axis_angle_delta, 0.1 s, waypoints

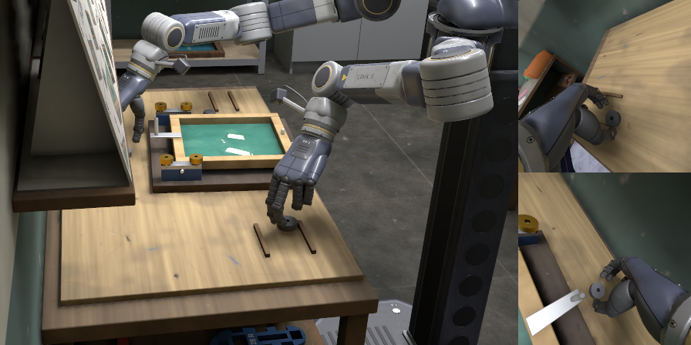R 660 -53 46, 0 0 -100, 87 49 0, 48, tips 15 15 124, 24 78 125, 6 79 125, -10 40 66, -22 39 59. L 393 269 46, 0 0 -100, -71 -70 0, 48, tips 16 -15 124, 23 -78 126, 6 -78 125, -10 -40 66, -22 -39 60. Base. Camera 734 1411 727, -22 -86 -46, -97 22 5

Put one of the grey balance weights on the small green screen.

right position: 0.0 0.0 -1.6; rotation: 0.05 -0.15 -0.99 0.5; gripper: 4.8; thumb: 0.0 0.0 0.0; middle: 0.0 0.0 0.0; ring: 0.0 0.0 0.0; little: 0.0 0.0 -0.1
left position: -0.2 -0.2 -1.6; gripper: 4.8; thumb: 0.0 0.0 0.0; index: 0.0 0.0 0.0; middle: 0.0 0.0 0.0; ring: 0.0 0.0 0.0; little: 0.0 0.0 0.0
base: 0.0 0.0 0.0
